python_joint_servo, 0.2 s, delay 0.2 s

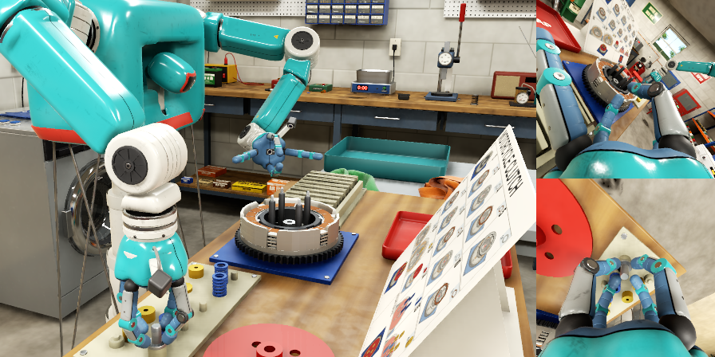R joints 82 88 -122 85 -66 48 10, 382 -593 895, -1 0 -100, -98 19 1, 24, tips 0 -19 123, 19 0 123, 0 19 123, -19 0 123. L joints 84 25 -127 113 -55 -72 -39, 388 -44 979, 52 -85 1, 1 2 100, 12, tips 0 13 123, 96 0 109, 0 -13 123, -93 0 111. Torso joints 508. Base. Camera 657 -1074 1242, -26 92 -28, 96 28 2
right.servo_j([1.429, 1.542, -2.134, 1.475, -1.148, 0.838, 0.167])
right.gripper.move(0.024)
right.move_thumb(0.000, -0.019, 0.123)
right.move_index(0.019, 0.000, 0.123)
right.move_middle(0.000, 0.019, 0.123)
right.move_ring(-0.019, 0.000, 0.123)
left.servo_j([1.463, 0.436, -2.219, 1.972, -0.964, -1.255, -0.686])
left.gripper.move(0.012)
left.move_thumb(0.000, 0.013, 0.123)
left.move_index(0.096, 0.000, 0.109)
left.move_middle(0.000, -0.013, 0.123)
left.move_ring(-0.093, 0.000, 0.111)
torso.move(0.508)
base.move(0.000, 0.000, 0.000)

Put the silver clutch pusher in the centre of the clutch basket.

right.servo_j([1.430, 1.543, -2.134, 1.476, -1.150, 0.838, 0.167])
right.gripper.move(0.013)
right.move_thumb(0.000, -0.014, 0.123)
right.move_index(0.015, 0.000, 0.123)
right.move_middle(0.000, 0.014, 0.123)
right.move_ring(-0.015, 0.000, 0.123)
left.move_thumb(0.000, 0.012, 0.123)
left.move_ring(-0.096, 0.000, 0.108)
